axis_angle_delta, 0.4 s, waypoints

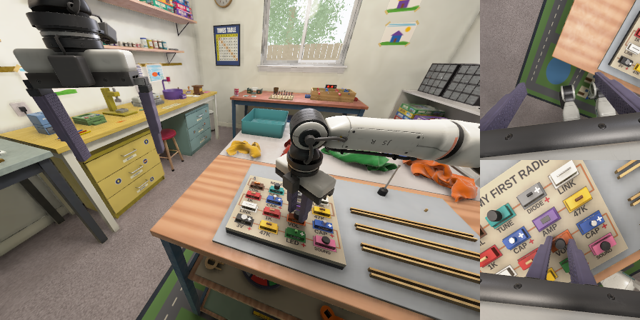R 417 -245 68, 6 -16 -99, -95 -31 0, 28. L 487 147 277, 0 0 -100, 0 -100 0, 128. Base. Camera 157 -20 430, 83 -19 -53, -22 -97 0

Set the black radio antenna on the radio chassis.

right position: 0.0 0.0 0.4; rotation: 0.30 0.94 0.15 0.3; gripper: 2.6
left position: 0.0 0.0 -0.1
base: 0.0 0.0 0.0
